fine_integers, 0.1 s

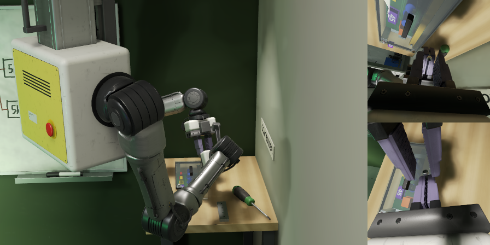R 499 68 94, 23 79 -57, 96 -28 0, 2. L 506 97 129, -12 -41 -91, 96 -28 0, 21. Base. Camera -624 -1296 884, 56 75 -34, 80 -61 -2
49878,6842,9372,-18998,-14255,-10048,234,50564,9671,12857,22727,16996,-5053,2127,0,0,0

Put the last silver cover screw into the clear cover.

49903,6842,9387,-19000,-14280,-10046,0,50533,9311,12058,22758,16957,-5041,2127,-13,-1,1
